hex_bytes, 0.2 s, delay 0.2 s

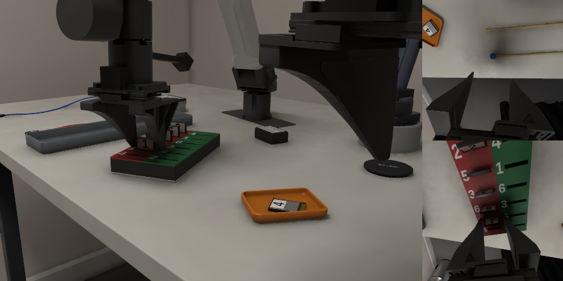R -93 163 578, -2 100 -4, 94 1 -34, 43. L 138 77 232, 0 100 2, 51 2 -86, 75. Camera 202, 0 27 96, 100 0 0

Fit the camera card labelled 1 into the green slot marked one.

7FE7FA8018087FE7FFA64800800800800800800000
